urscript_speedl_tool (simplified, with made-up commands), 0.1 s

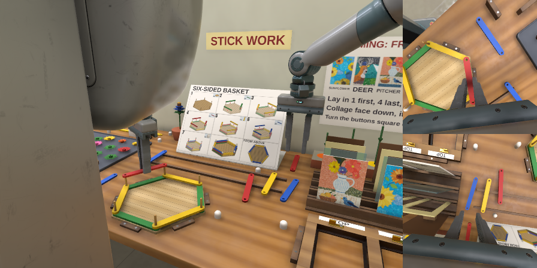R 293 318 781, 0 100 0, -90 0 44, 36. L -185 377 774, 0 100 0, -54 0 84, 17. Base. Camera 440, 0 32 95, 100 1 0

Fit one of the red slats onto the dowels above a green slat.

right: speedl(in_tool([0.000, 0.000, 0.000, 0.00, 0.00, 0.00]), a=5)
right: rq_move(184)
left: speedl(in_tool([-0.001, -0.001, 0.024, 0.00, 0.00, 0.00]), a=5)
left: rq_move(255)
set_base([0.000, 0.000, 0.00])
